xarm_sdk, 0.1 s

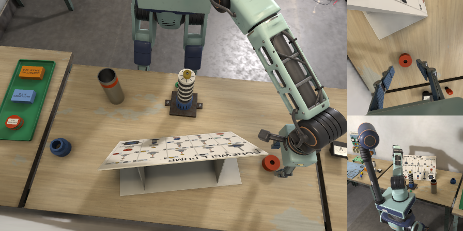R 609 410 84, -1 13 -99, -100 -5 1, 75. Base. Camera 799 93 784, -40 -3 -92, -10 99 1
arm.set_servo_cartesian([608.5, 409.5, 84.5, 179.7, 7.5, -87.2])
arm.set_gripper_position(461)
base.move(0.0, 0.0, 0.0)

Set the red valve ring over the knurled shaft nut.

arm.set_servo_cartesian([608.2, 409.5, 79.3, 180.1, 7.5, -87.0])
base.move(-0.1, 0.0, 0.0)
